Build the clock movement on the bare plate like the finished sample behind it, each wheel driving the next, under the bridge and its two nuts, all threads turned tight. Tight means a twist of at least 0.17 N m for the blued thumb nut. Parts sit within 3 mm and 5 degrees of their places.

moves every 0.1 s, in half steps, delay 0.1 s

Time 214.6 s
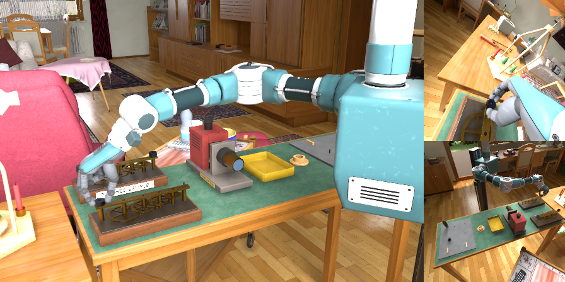C520 R432615472499600500403499474020t516529624i522565626m508564626r490543556l478542551e525559524

R503500492500488500500t500494500i500505499m500506499r500499502l500499501
Rt499490500i501510499m500512498l500498503
Rt499490500i502510499m499515498r500498506l501498506
Ri502506500m499508500r500499504l500500504
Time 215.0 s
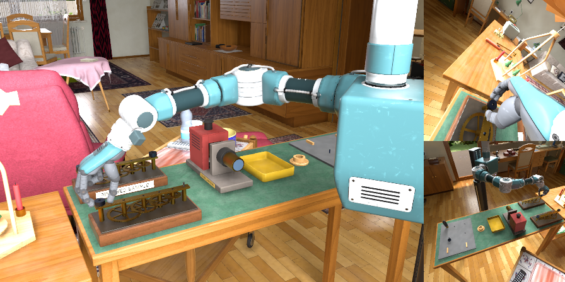C520 R432615471499600500405499468036t516522624i522573625m508573625r490542558l478540553e525560524

Rt500497500m498501501l500500502
R501492498t500496500i501504500m499501501r500500502l500500502
R501480498t500496500i500504500m499502500
R503454499r500500502
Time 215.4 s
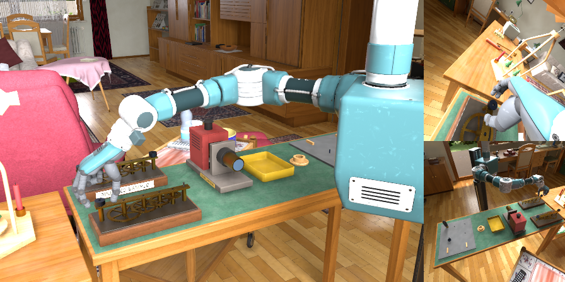C520 R432614471499600500405499468047t515516624i524578625m507578625r490541562l478540557e525559524

R504428498r500500502l500500502e503464502
R511406505500504500500r500500502e507450507
R523398512500508500500r500500502e517444515
R542406526501512498500l501500501e533446530
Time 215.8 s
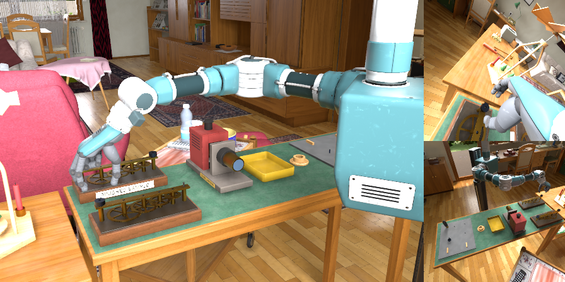C520 R433600472499600499405499469052t515514624i523580625m506580625r490541565l478540559e527550526

R564422542501518498500
R578448556501522498500l501499501
R589472562500526500500
R592490564498528499500
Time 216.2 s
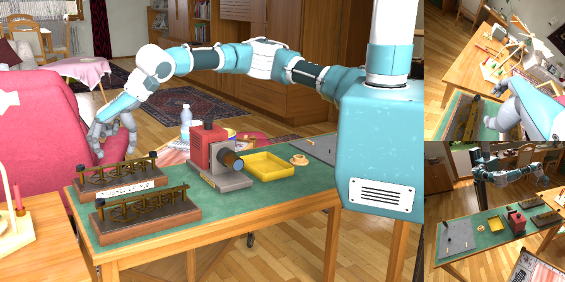C520 R446586482499600500402499482052t515514624i523580625m506580625r490541566l479539560e540542538

R595498563499528497500e584490559
R595500563501526498500e585492553
R593500562501526498500e588494548
R592500564501528498500
